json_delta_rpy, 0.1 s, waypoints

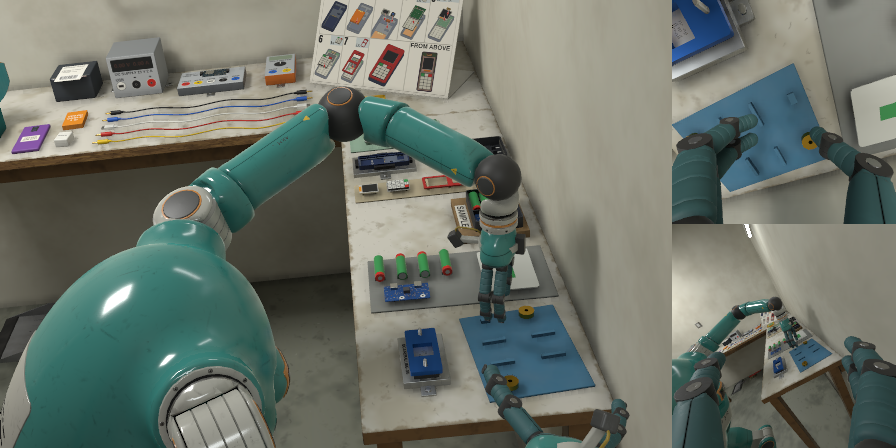R 442 -342 282, 31 95 -7, 85 -31 -42, 126, tips 0 -75 146, 12 74 147, -12 74 147. L 565 119 61, -1 -2 -100, 58 81 -2, 57, tips 0 37 145, 12 -37 146, -12 -37 146. Base. Camera 100 -1040 995, 15 84 -52, 97 -24 -11

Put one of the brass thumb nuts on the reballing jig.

{"right": {"position": {"x": 0.1, "y": 0.0, "z": -0.1}}, "left": {"position": {"x": 51.6, "y": 13.1, "z": -12.5}, "rotation": {"roll": 0.2, "pitch": -0.4, "yaw": 27.8}, "thumb": {"thumb_x": 0.0, "thumb_y": 0.2, "thumb_z": 0.0}, "index": {"index_x": 0.0, "index_y": -0.4, "index_z": 0.0}, "middle": {"middle_x": 0.0, "middle_y": -0.5, "middle_z": 0.1}}, "base": {"forward": 0.2, "left": -0.1, "turn_left": 0.0}}
